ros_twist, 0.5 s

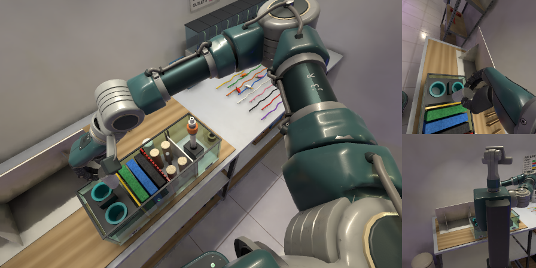R 414 78 257, -1 -1 -100, 29 96 -1, 24, tips 15 27 124, 24 65 125, 6 66 125, -10 43 56, -22 42 51. Base. Head -28 54. Camera 118 -37 710, 51 -27 -81, -47 -88 0

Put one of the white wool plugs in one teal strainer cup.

twist: {linear: {x: 0.034, y: 0.078, z: -0.069}, angular: {x: 0.00, y: -0.01, z: 0.06}}
gripper: {position: 0.009}
thumb: {thumb_x: 0.000, thumb_y: 0.000, thumb_z: 0.000}
index: {index_x: 0.000, index_y: 0.000, index_z: 0.000}
middle: {middle_x: 0.000, middle_y: 0.000, middle_z: 0.000}
ring: {ring_x: 0.000, ring_y: 0.000, ring_z: 0.000}
little: {little_x: 0.000, little_y: 0.000, little_z: 0.000}
cmd_vel: {linear: {x: 0.000, y: 0.000}, angular: {z: 0.000}}
head: {pan: 0.00, tilt: 0.00}
